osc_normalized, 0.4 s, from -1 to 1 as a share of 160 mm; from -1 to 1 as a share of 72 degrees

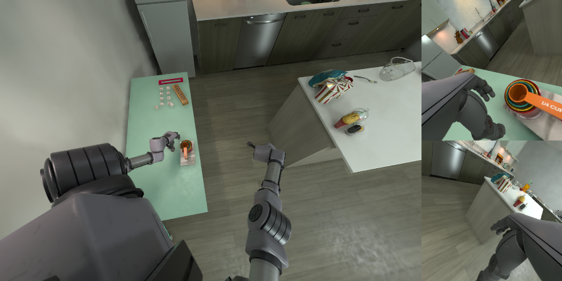R 617 89 208, 0 0 -100, 100 0 0, 96, tips 15 -12 123, 26 105 124, 5 106 125, -16 106 122, -40 102 103. L 223 510 114, 0 0 -100, -82 -57 0, 57, tips 15 -11 125, 24 -83 125, 5 -83 126, -11 -40 66, -27 -38 59. Base. Camera 195 48 1030, 24 33 -92, 81 -59 0

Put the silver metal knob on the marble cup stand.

[0.000, 0.000, 0.000, 0.000, 0.000, 0.000, -1.00, 0.000, 0.000, 0.000, 0.000, 0.000, 0.000, 0.000, 0.000, 0.000, 0.000, 0.000, 0.000, 0.000, 0.000, 0.000, -0.146, 0.123, -0.091, 0.003, -0.004, 0.233, -0.19, 0.000, 0.000, 0.000, 0.000, 0.000, 0.000, 0.000, 0.000, 0.000, 0.000, 0.000, 0.000, 0.000, 0.000, 0.000, 0.000, 0.000, 0.000]
